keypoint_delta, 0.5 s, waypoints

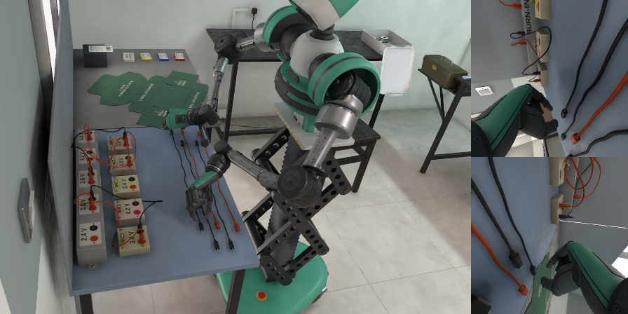R -143 929 1465, -24 61 75, -95 0 -30, 10, tips 15 29 125, 15 64 125, 6 43 74, -10 40 66, -21 39 60. L 6 932 972, 23 62 -75, 95 1 30, 9, tips 15 -30 124, 15 -64 126, 6 -44 74, -10 -40 66, -22 -39 59. Base. Camera 972, 7 58 81, 99 -12 0

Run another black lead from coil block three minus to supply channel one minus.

R500509499500496502500496502t500500500i500500500m500500500r500500500l500500500 L500509501500497497500497497t500500500i499500500m500500500r500500500l500500500 B500500500
